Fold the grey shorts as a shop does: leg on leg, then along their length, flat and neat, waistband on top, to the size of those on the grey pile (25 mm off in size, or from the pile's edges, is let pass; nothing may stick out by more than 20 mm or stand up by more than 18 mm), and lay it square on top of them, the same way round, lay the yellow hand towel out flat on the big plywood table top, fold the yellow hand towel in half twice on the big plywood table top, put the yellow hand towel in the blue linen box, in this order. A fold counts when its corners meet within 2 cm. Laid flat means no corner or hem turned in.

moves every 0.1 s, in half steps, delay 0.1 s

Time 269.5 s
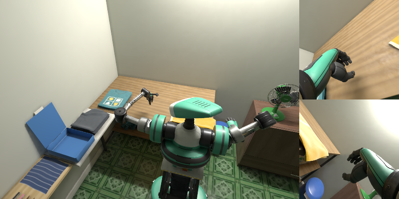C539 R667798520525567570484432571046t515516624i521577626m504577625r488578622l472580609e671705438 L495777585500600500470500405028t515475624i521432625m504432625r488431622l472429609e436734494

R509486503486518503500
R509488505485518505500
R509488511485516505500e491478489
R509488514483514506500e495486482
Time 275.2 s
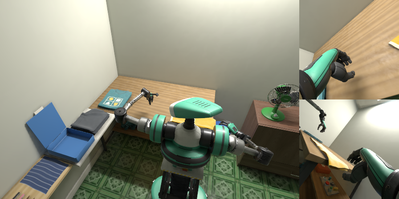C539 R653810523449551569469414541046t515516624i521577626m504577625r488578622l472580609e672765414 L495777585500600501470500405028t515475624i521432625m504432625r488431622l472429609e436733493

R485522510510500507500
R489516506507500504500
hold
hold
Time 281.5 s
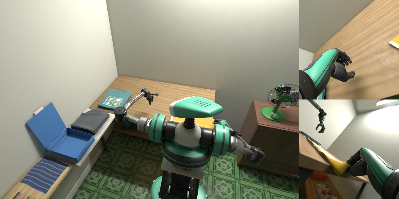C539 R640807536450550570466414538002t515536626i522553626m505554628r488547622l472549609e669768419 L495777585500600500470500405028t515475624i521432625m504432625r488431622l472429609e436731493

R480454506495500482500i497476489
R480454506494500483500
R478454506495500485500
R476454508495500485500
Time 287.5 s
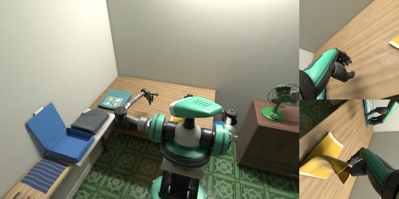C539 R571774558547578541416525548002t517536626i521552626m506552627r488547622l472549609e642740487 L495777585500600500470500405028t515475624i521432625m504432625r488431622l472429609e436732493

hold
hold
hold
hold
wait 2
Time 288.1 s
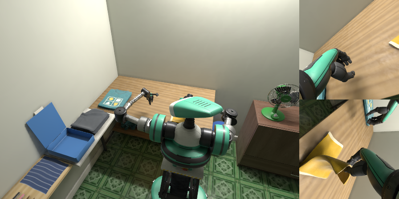C539 R571774558547578541416525548002t517536626i521552626m506552627r488547622l472549609e642740487 L495777585500600500470500405028t515475624i521432625m504432625r488431622l472429609e436732493

hold
R497504500
R494508500499500499500
R490514502498500496500
R489518503498500493500
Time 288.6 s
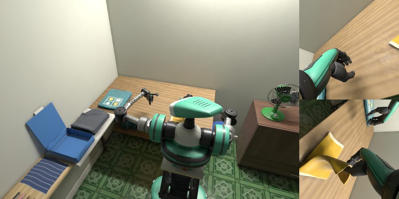C539 R570775558548578540416526548002t517536626i521552626m506552627r488547622l472549609e641740488 L495777585500600500470500405028t515475624i521432625m504432625r488431622l472429609e436732493

R485522505498500490500e478496512
R482526505498500490500e473496513
R482528505497500489500
R482530505497500489500
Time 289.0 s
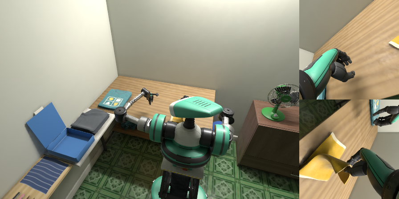C539 R567781559554575539419533548002t517536626i521552626m506552627r488547622l472549609e635740491 L495777585500600500470500405028t515475624i521432625m504432625r488431622l472429609e436731493

R480528506497500489500
R480528506497500489500
R480528506497498489500
R480530506497498486500
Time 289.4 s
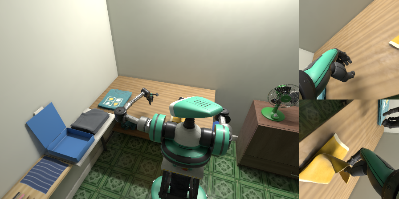C539 R563787561560571537422541547002t517536626i521552626m506552627r488547622l472549609e628741493 L495777585500600500470500405028t515475624i521432625m504432625r488431622l472429609e436731493

R480530506497498486500
R480528506497498486500
R480528506497498486500e456514508
R480528506495500485500e453524505
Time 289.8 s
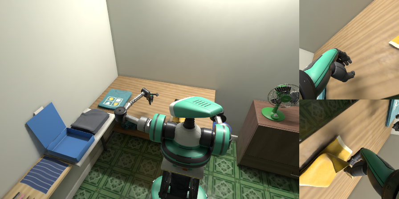C539 R559793562567565537426551544001t517536626i521552626m506552627r488547622l472549609e619743496 L495777585500600501470500405028t515475624i521432625m504432625r488431622l472429609e436731493

R480528506495500485500e452522504
R479528505497498486500
R478528506497498486500
R480528506497500486500
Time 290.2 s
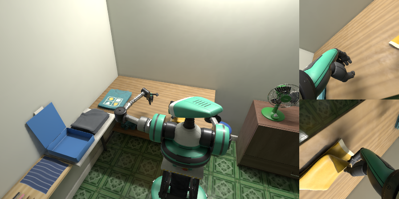C539 R555799563573559535432560542001t517536626i521552626m506552627r488547622l472549609e608746496 L495777585500600501470501405028t515475624i521432625m504432625r488431622l472429609e436732493

R482524505498500487500
R485518505498500490500e460514495
R487514505498500493500e467516494
R492510503500500494500e477514495
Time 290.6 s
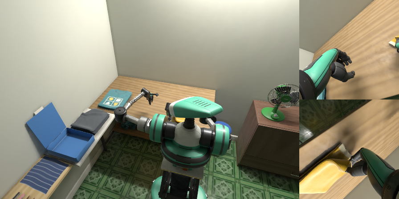C539 R551803564578553533437566542001t517536626i521552626m506551627r488547622l472549609e599749495 L495777585500600501470500405028t515475624i521432625m504432625r488431622l472429609e436731493

R494504500500498497500
hold
hold
hold
hold
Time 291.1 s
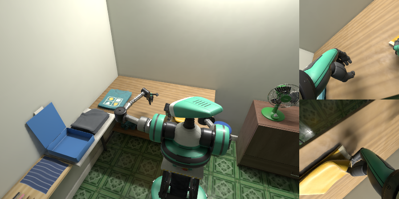C539 R551804565578552534437566541001t517536626i521552626m506551627r488547622l472549609e598750495 L495777585500600500470500405028t515475624i521432625m504432625r488431622l472429609e436732493

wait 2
Rt503541480i498478490m499488494r500501500l500501500
Rt501527488i499489495m499496496r499507501l499506501
R501500499t499504496i500507500m499510499r499515501l499513501
Rt498491499i500509499m501513500r500518500l500518500
Rt498489499i500512499m500513499r501514500
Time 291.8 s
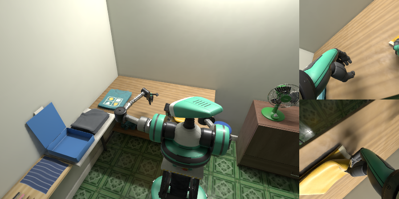C539 R551804564578552534437566541006t517536624i521557627m504557626r487557622l471558610e598750495 L495777585500600500470500405028t515475624i521432625m504432625r488431622l472429609e436732493

R500498500t498488499i500512498m500510499r501507499
Rt499495500i500507500m500504500l501504500
Rt500499500i500501500
Rt500501501
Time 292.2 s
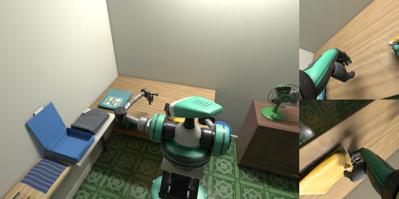C539 R551804564578552534437566541029t515525624i521569625m504568625r488567621l473570610e598750495 L495777585500600500470500405028t515475624i521432625m504432625r488431622l472429609e436732493

R501498499t500502500
hold
hold
R501498499
hold
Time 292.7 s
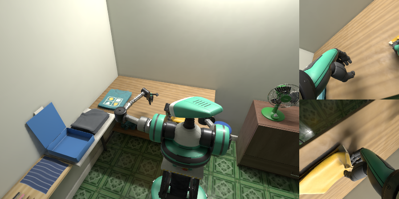C539 R551804564578552534437566541026t515526624i521567625m504568625r488568621l473570610e598750495 L495777585500600500470500405028t515475624i521432625m504432625r488431622l472429609e436732493

R501498499
hold
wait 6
R497498500
R494498500500500503500
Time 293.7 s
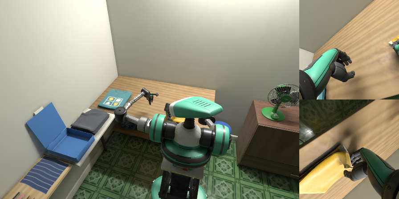C539 R551803564578552534437566541026t515526624i521567625m504568625r488568621l473570610e598750495 L495777585500600500470500405028t515475624i521432625m504432625r488431622l472429609e436732493

R490498499502500504500
R487498499503500506500
R482498499503500508500
R477496501503500511500
